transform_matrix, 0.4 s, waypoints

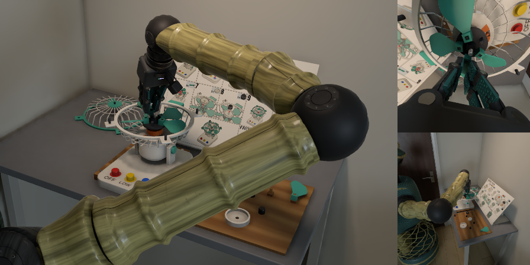R 666 -201 998, 32 30 -90, -68 74 0, 13. Camera -397 -619 1543, 84 22 -49, 28 -96 4
matrix: -0.660 -0.678 0.325 0.666 -0.610 0.735 0.296 -0.201 -0.440 -0.003 -0.898 0.998; gripper: 0.013

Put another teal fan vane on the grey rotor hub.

matrix: -0.655 -0.684 0.322 0.665 -0.615 0.730 0.299 -0.201 -0.440 -0.002 -0.898 0.986; gripper: 0.000
